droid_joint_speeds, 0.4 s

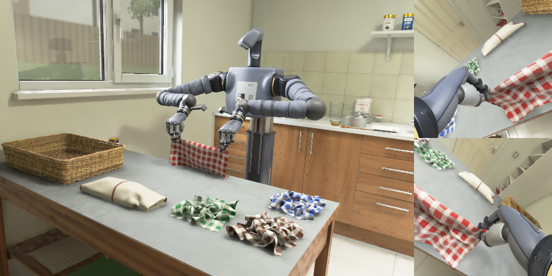R joints 62 49 -76 122 28 -75 70, 531 -147 137, 15 1 -99, 98 9 15, 0, tips 14 36 125, 24 48 125, 6 48 126, -10 43 56, -22 42 51. L joints 71 43 -87 122 28 -82 84, 524 120 137, 15 0 -99, -99 -1 -15, 0, tips 15 -38 125, 25 -49 125, 7 -52 127, -10 -43 56, -22 -42 51. Torso joints 710. Base. Camera 1664 813 463, -81 -55 -21, -57 82 4

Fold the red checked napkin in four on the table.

[0.12, 0.25, 0.02, 0.38, 0.10, 0.05, -0.06, 1.00, 0.000, 0.000, 0.000, 0.000, 0.000, 0.000, 0.000, 0.000, 0.000, 0.000, 0.000, 0.000, 0.000, 0.000, 0.000, 0.07, 0.03, 0.07, 0.44, -0.01, -0.43, 0.18, 1.00, 0.000, 0.000, 0.000, 0.000, 0.000, 0.000, 0.000, 0.000, 0.000, 0.000, 0.000, 0.000, 0.000, 0.000, 0.000, 0.001, 0.000, 0.000, 0.000]
